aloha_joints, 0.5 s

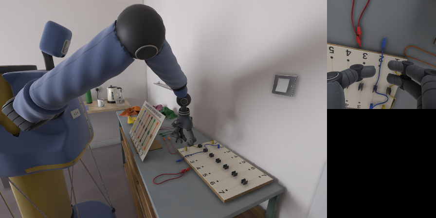R joints 122 28 -125 110 -60 15 57, 749 -117 114, 8 3 -100, -38 93 0, 22, tips 0 -23 159, 15 21 160, -15 22 160. Torso joints 563. Base. Camera 519 -889 566, 13 95 -29, 99 -14 -1
[2.122, 0.490, -2.178, 1.921, -1.054, 0.268, 0.991, 0.15, 0.000, -0.023, 0.159, 0.015, 0.021, 0.160, -0.015, 0.022, 0.160, 0.563, 0.000, 0.000, 0.000]

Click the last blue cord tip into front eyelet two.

[2.068, 0.483, -2.179, 1.935, -1.087, 0.275, 1.108, 0.15, 0.000, -0.023, 0.159, 0.015, 0.021, 0.160, -0.015, 0.022, 0.160, 0.563, 0.000, 0.000, 0.001]
